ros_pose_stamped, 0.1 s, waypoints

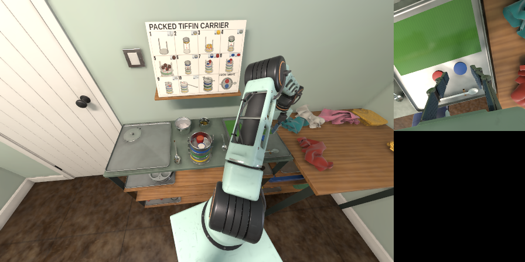R 359 -499 77, -1 0 -100, -28 -96 0, 66. Base. Head -20 48. Camera -6 109 688, 63 -23 -74, -34 -94 0
pose: {position: {x: 0.3594, y: -0.4988, z: 0.0768}, orientation: {x: -0.990, y: 0.144, z: 0.003, w: 0.001}}
gripper: {position: 0.0659}
base: {forward: 0.0000, left: 0.0000, turn_left: 0.000}
head: {pan: -0.349, tilt: 0.839}

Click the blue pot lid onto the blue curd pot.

pose: {position: {x: 0.3566, y: -0.5004, z: 0.0322}, orientation: {x: -0.990, y: 0.144, z: 0.003, w: 0.001}}
base: {forward: -0.0001, left: -0.0004, turn_left: 0.000}
head: {pan: -0.341, tilt: 0.835}
